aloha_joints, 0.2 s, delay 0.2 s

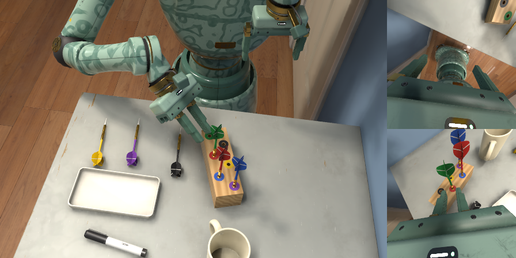R joints 40 35 -33 127 -158 85 -21, 512 -90 108, 48 58 -66, 77 -64 1, 22. L joints 162 11 -131 134 142 -48 96, 340 78 181, 0 0 -100, 0 -100 0, 110. Torso joints 206. Camera 1040 -156 818, -60 5 -80, 5 100 3
[2.820, 0.184, -2.292, 2.347, 2.478, -0.839, 1.676, 1.00, 0.698, 0.615, -0.581, 2.224, -2.749, 1.486, -0.365, 0.20, 0.206]

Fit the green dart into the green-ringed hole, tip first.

[2.821, 0.185, -2.291, 2.347, 2.480, -0.840, 1.676, 1.00, 0.702, 0.597, -0.597, 2.213, -2.778, 1.489, -0.350, 0.20, 0.206]
